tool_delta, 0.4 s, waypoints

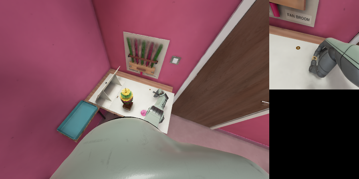R 261 961 597, -32 92 21, 55 0 84, 6, tips 23 37 127, 25 72 129, 8 53 84, -14 48 75. Base. Head -14 55. Camera 972, 0 82 57, 100 0 0

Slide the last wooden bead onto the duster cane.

R518494471500500499499t500500501i500498500m500500496r500501496 B500500500 E500500
